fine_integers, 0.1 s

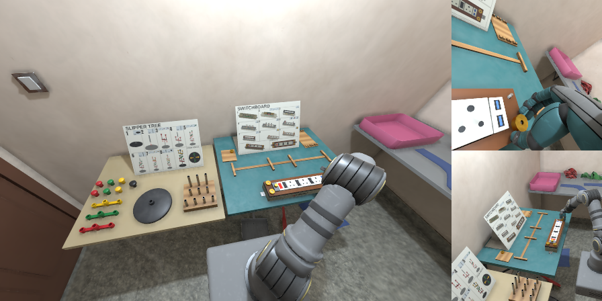R 358 -456 65, 0 0 -100, 58 -81 0, 27, tips 12 19 104, 20 59 105, 5 59 105. Base. Head -10 44. Camera 20 144 695, 71 -12 -69, -17 -98 0
35815,-45575,6533,-29896,-9578,-45,2723,1180,1917,10422,2046,5892,10546,542,5909,10493,0,0,0,-1735,7664

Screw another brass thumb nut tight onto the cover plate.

35823,-45538,6449,-28732,-12649,-46,2719,1179,1877,10421,2091,5952,10545,540,5985,10536,-5,16,-1,-1727,7667
